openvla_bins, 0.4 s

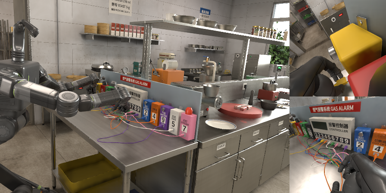R -179 85 1409, -59 61 54, 59 -13 79, 14, tips 17 27 106, 17 67 108, 6 43 74, -10 40 66, -22 39 59. L -479 -5 2109, 8 93 36, 63 23 -74, 11, tips 15 -33 124, 24 -59 125, 6 -59 124, -10 -43 56, -22 -42 51. Base. Camera 526, 6 -98 -21

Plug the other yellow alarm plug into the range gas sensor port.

128 128 128 128 128 128 36 128 128 128 128 128 128 128 128 128 128 128 128 128 128 128 133 127 132 127 128 128 0 128 128 128 128 128 128 128 128 128 128 128 128 128 128 128 128 128 128
